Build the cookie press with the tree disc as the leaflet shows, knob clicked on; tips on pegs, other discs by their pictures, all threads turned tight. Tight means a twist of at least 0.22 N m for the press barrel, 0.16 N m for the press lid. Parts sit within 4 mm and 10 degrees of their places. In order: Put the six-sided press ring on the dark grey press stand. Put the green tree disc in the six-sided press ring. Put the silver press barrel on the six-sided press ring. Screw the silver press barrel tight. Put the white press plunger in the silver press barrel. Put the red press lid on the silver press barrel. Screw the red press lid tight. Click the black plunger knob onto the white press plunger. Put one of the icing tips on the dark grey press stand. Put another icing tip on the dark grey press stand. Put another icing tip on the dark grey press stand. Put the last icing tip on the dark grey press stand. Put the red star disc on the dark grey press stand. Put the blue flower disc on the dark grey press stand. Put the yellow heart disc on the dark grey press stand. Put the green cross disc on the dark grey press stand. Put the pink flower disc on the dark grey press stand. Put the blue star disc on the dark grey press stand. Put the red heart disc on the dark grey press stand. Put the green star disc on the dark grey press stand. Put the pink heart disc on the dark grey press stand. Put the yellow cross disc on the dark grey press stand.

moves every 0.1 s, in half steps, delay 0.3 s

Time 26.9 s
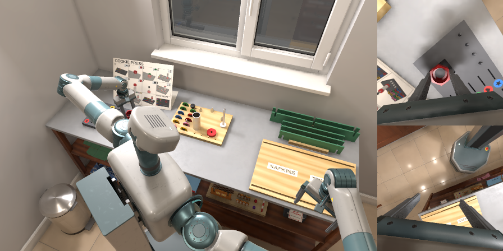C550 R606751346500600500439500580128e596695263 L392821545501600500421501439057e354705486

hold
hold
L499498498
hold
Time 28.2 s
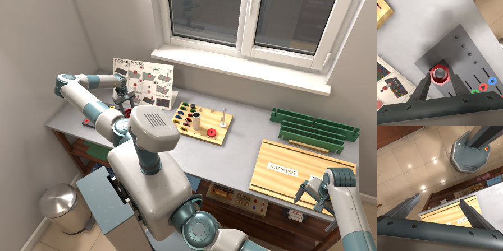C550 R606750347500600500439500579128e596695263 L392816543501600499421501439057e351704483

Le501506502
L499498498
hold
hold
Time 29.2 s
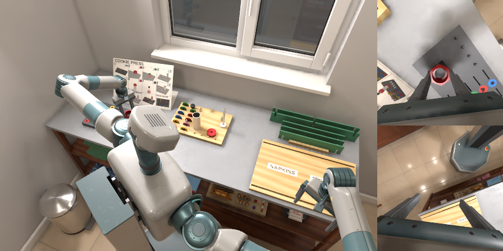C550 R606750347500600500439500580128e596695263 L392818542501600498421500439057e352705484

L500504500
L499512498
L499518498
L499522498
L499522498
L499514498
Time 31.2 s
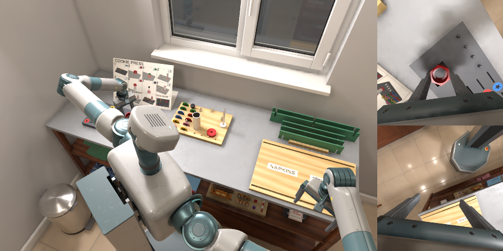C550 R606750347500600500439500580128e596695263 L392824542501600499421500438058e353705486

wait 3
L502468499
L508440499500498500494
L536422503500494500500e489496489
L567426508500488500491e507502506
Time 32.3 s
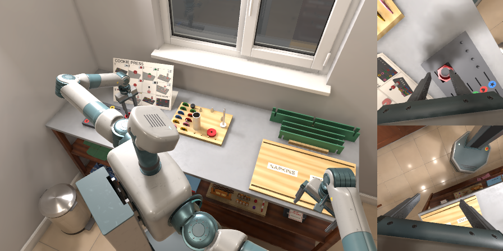C550 R606750346500600500439500580128e596695263 L402810544501600499425500433059e353705486

L629488519502478499500
L629486519502478499492
L629488519502478499500
L629488519500478500493
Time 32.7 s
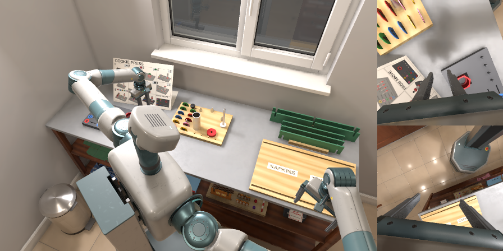C550 R606750347500600500439500579128e596695263 L425808548500600499435500424045e365708497

L629488519500478500500
L629486519500476500493e606508554
L629486519502476499500e610508548
L627488518503478501495
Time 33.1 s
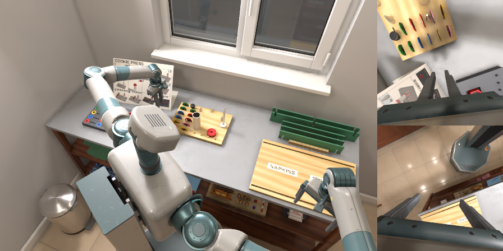C550 R606750347500600500439500580128e596695263 L448806552500600499447500415030e381712507

L613508515503482501500
L592530512502484499500
L559550508
L527554504
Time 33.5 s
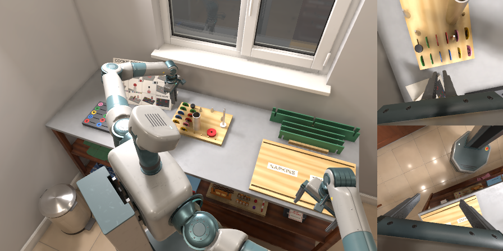C550 R606750347500600500439500580128e596695263 L469805555500600500458500409018e396712513

L507538502
L499518498
hold
L499498498500500500500
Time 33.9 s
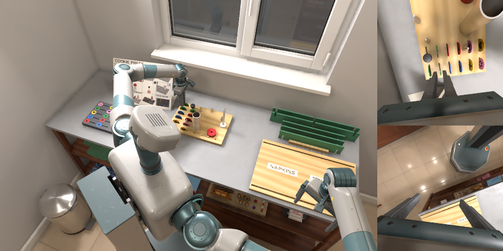C550 R606751347500600500439500579128e596695263 L478813557500600500463500407018e409717516

hold
hold
L499498498
hold
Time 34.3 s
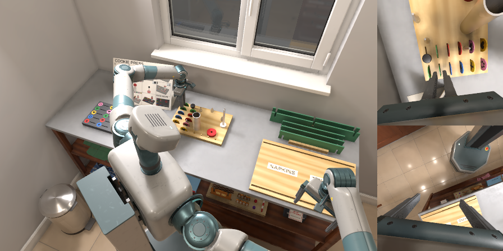C550 R606750347500600500439500580128e596695263 L479815557500600500463500407018e409718516

hold
hold
hold
L497498499
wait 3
L499510498
L501522497
L501530497
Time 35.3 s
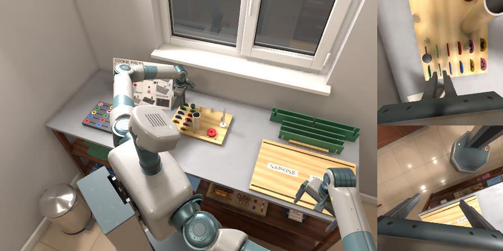C550 R606750347500600500439500580128e596695263 L478815557500600500463500407018e409718516

L501526497
L499516498
hold
hold
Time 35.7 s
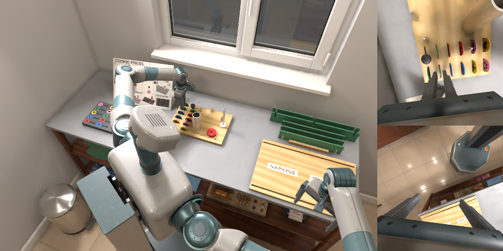C550 R606750347500600500439500580128e596695263 L479819557500600500463500407018e410719517

hold
L499498498500498500482
hold
hold
hold
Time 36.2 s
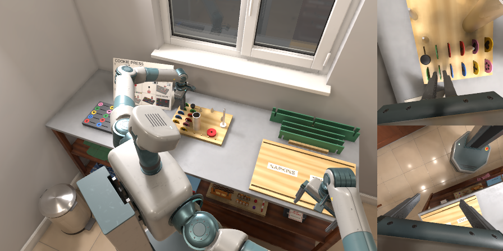C550 R606750347500600500439500580128e596695263 L479820557500600500463500407018e411720517

hold
hold
L499470498
L492442497500504500500
L468422489493518503500
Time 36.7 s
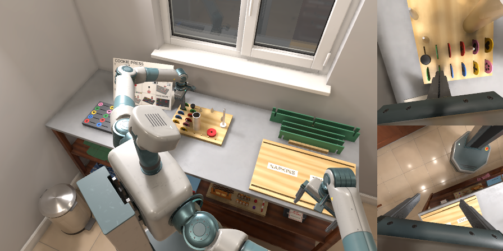C550 R606750347500600500439500580128e596695263 L479820557500600500464500407001e411720517

L435422482486534508500
L404444473477552513500
L382468470475562518500e462484491
L370486468473568523500e469486492
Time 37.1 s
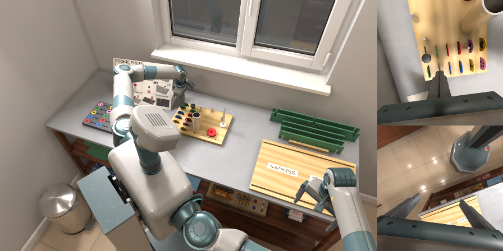C550 R606750347500600500439500579128e596695263 L476811556499600498458498409001e405716516

L364490469473570525500
L363490471477572528500
L361488472480572531500
L361488474485572534500
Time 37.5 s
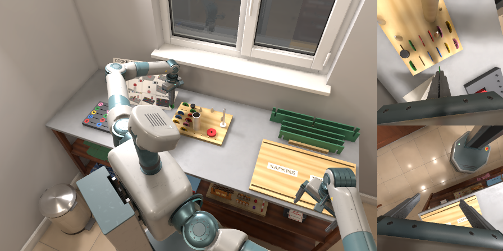C550 R606750347500600500439500580128e596695263 L458806551487598488432482428001e399713514

L361488478488570537500
L362488480493570537500
L365488483495570536500
L365488483499570537500
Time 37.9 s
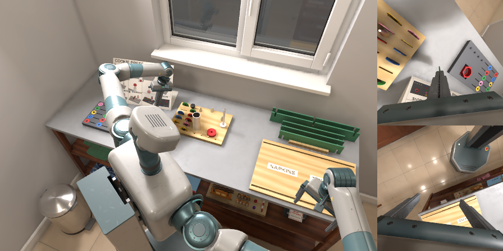C550 R606750347500600500439500580128e596695263 L431804546461591488413460472001e389712510

L372490485503568535500
L391510488505560530500
L415530492505548524500
L448548494504530516500
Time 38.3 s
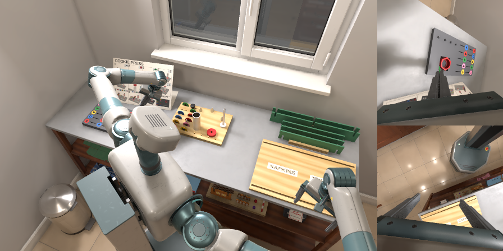C550 R606750347500600500439500580128e596695263 L407802543441580507420440510001e375711504

L475552497503514507500
L491538499
hold
hold
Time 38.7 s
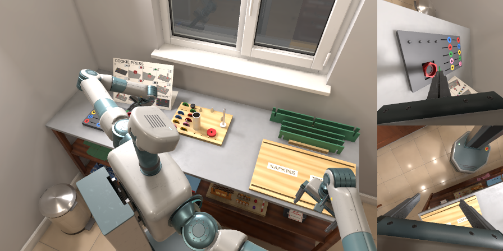C550 R606750346500600500439500580128e596695263 L393808542435571527434430528001e371712501

L499498496
hold
hold
hold
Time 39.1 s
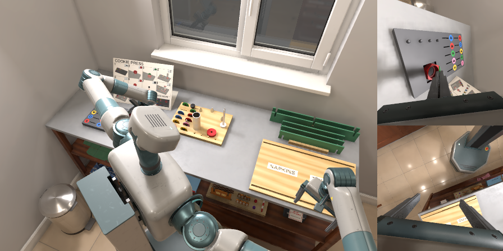C550 R606750347500600500439500579128e596695263 L392812542435571527435429528001e372713501

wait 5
L499502498
L500506500503500501500
L500518500
L500528500
L499534498
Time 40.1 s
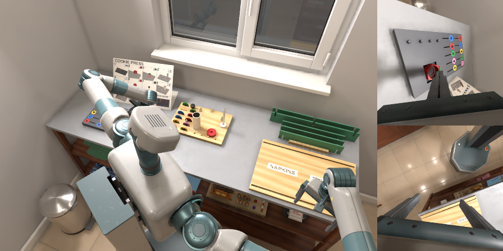C550 R606750347500600500439500580128e596695263 L393812542435571527435430528001e372713501

L499532498
L499522498
hold
L497504499
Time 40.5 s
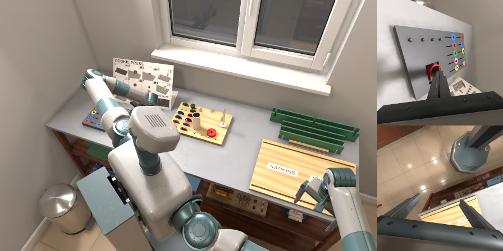C550 R606750347500600500439500580128e596695263 L393816542434570528435429527001e375714503

L496502500
L496502500
hold
L497498499
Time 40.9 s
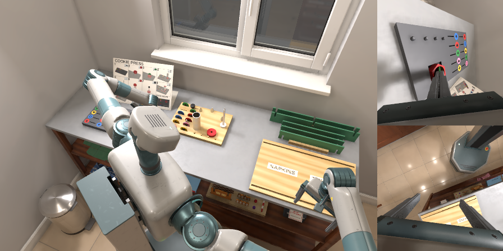C550 R606750347500600500439500580128e596695263 L393819542435570528435429527001e376715504

hold
hold
L499498498500500500510
L499498498500500500507
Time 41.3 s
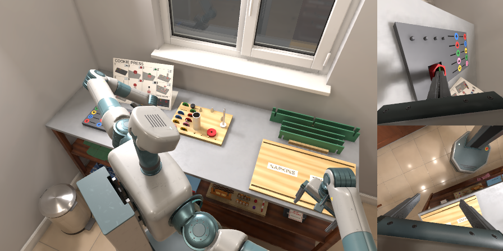C550 R606750347500600500439500580128e596695263 L392820543435570528435429527001e376715504

hold
hold
hold
hold
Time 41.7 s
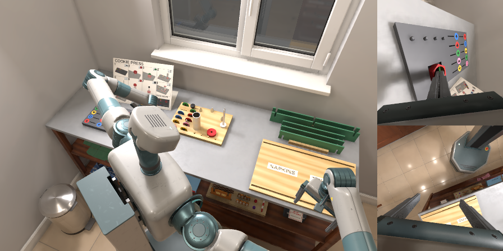C550 R606750347500600500439500580128e596695263 L392820542435570528435429527001e376715504

hold
hold
L505492496
L514482492
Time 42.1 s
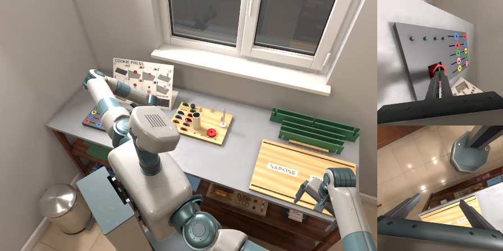C550 R606750347500600500439500580128e596695263 L392820542435570528435429527007e376715504

L524472489
L527468486
L521472488
L512482493
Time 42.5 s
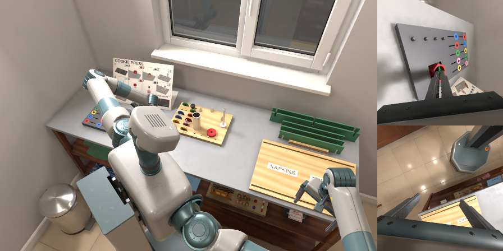C550 R606750347500600500439500580128e596695263 L394817542435570528435429527007e376715504

hold
hold
hold
L525492488498480494504e523496515
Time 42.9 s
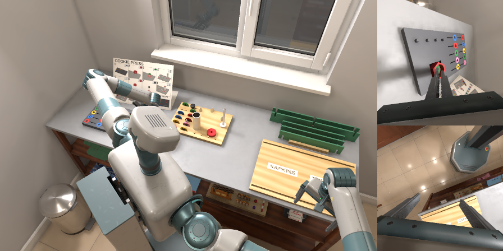C550 R606750347500600500439500580128e596695263 L397814540435570528435429527007e376714504

L552482478498458488510
L582472469497436482500
L595468464496424478505
L607466461500418477500
L609464460501416476505
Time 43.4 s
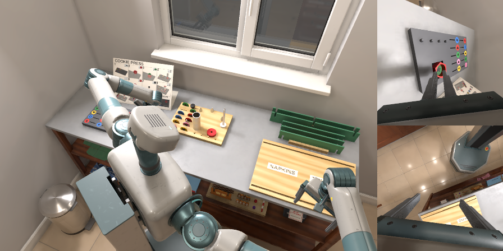C550 R606750347500600500439500580128e596695263 L401813539435573521430431521017e379714506

L612464463506414476500
L613464465508414476506
L614464467511416479500
L615464471514416480505
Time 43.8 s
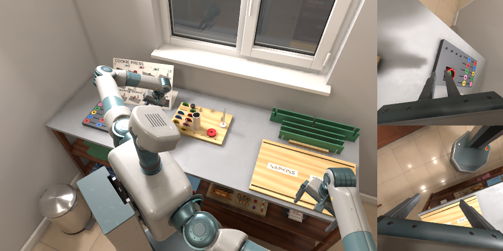C550 R606750347500600500439500579128e596695263 L419808533443581490420442484027e388714510

L616464473516416481500e508484505
L615464475520416484506
L613462476520416486500
L613464476522414490505
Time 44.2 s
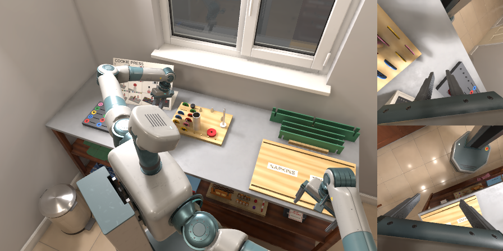C550 R606750347500600500439500580128e596695263 L440801527465589471433455441038e391713511

L610464479522414491500
L611462481524414495506
L609462484525416497500
L608462484524416501505
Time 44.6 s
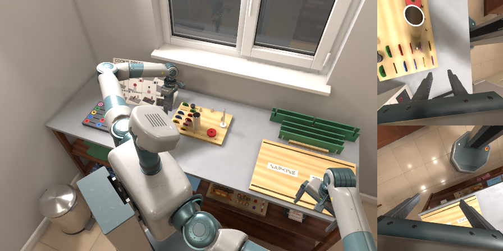C550 R606750347500600500439500580128e596695263 L460795523488595471470469410049e391710512

L605462483523416504500
L602464482522416507504e585484525
L592484484521422509500
L580508484516432509500
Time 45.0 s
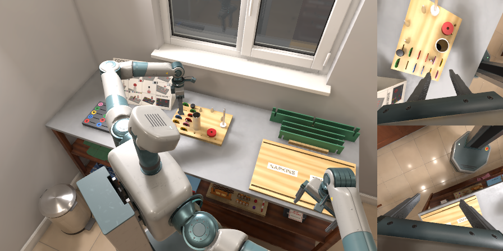C550 R606750347500600500439500580128e596695263 L480789520502599484519484403060e396709514

L552534491511454506500
L526548494506474504500
L506538498
hold
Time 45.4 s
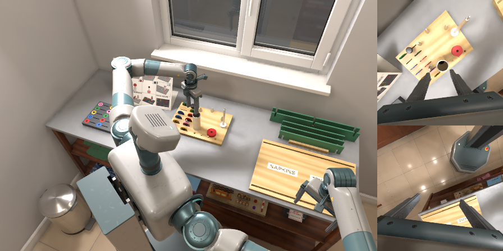C550 R606750347500600500439500580128e596695263 L497786518501600497563497422064e412707518

hold
hold
hold
hold
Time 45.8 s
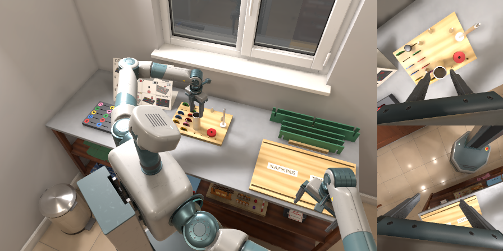C550 R606750347500600500439500579128e596695263 L501792517499600499571500430064e417710518

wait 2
L499524498
L500552500501500497500
L500570500
L498566501
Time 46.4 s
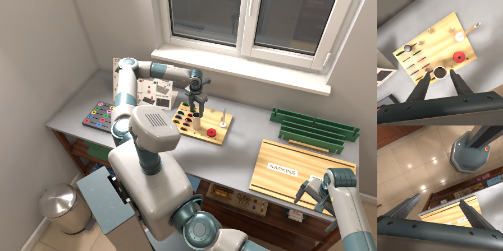C550 R606750347500600500439500580128e596695263 L501793517499600500571500430064e417710518

L497542499
L499520498
L499504498502502499500
hold
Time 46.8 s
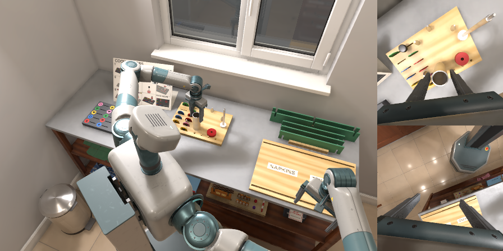C550 R606750347500600500439500580128e596695263 L501804517500600500571500430064e418714518

hold
L497498499500500500460
L497498499500500500460
L497498499500500500460
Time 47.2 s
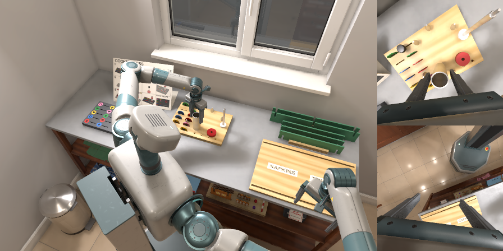C550 R606750346500600500439500579128e596695263 L501805517500600500571500429064e418715518

L499498498500500500490
L499498498500500500490
L499498498500500500490
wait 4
L496468500500496500500e496480501
L486438503500490500500
L457418510500470500500
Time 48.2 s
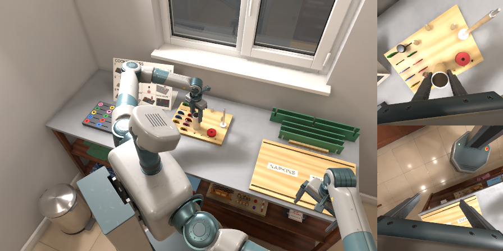C550 R606750347500600500439500580128e596695263 L501805517500600500571500429047e419715518

L423422517500446500500
L393446524500426500500
L380470527500414500500
L373488527498410501500
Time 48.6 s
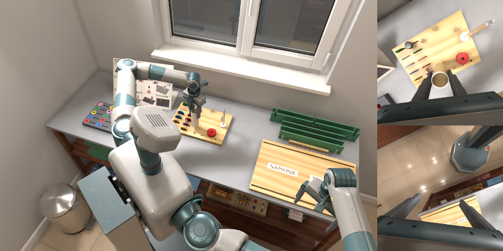C550 R606751346500600500439500579128e596695263 L495794519500600501581500442047e410710517

L371492528498408501500
L371492528500408500500
L371492528501408502500
L371492528501408502500
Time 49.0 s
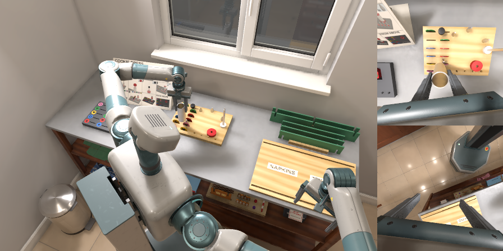C550 R606750347500600500439500580128e596695263 L473790524501600500600499493047e389709511

L371492528501408502500
L371494528500408500500
L371494528500408500500
Re501498504 L371492528500408500500e427500438
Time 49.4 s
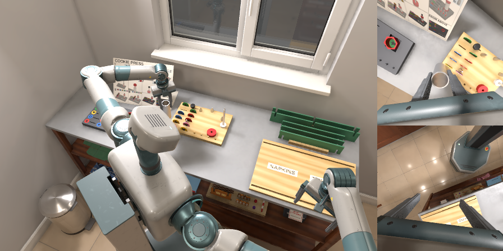C550 R606750347500600500439500580128e596695263 L453789528500600500591500542047e375708503

L373492527500408500500e435502437
L373492527500408500500e438502438
L373492527501408502500e446500442
L371492526501410502500e451500444
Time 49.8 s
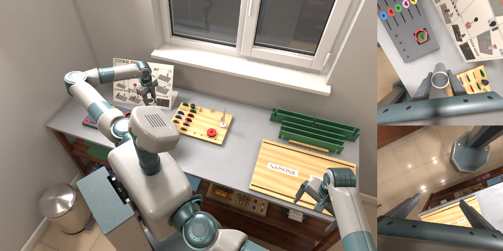C550 R606750347500600500439500580128e596695263 L430788534500600500554500584047e359707492

L373496527501410502500e460502451
L387512524500420500500
L406532519500432500500
L438548511501456502500
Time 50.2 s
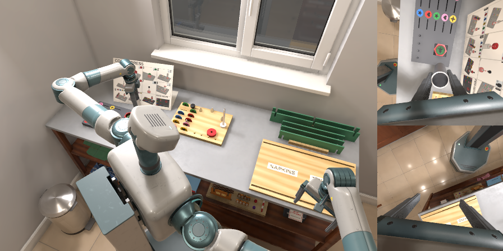C550 R606750347500600500439500580128e596695263 L404788539500600500492500600047e347708478

L468554506501476502500
L487538501
L497518499
hold
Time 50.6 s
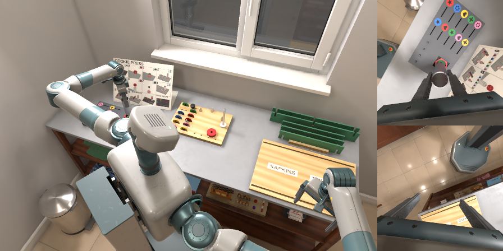C550 R606750347500600500439500580128e596695263 L392795542500600500461500592047e344708475

hold
hold
hold
hold
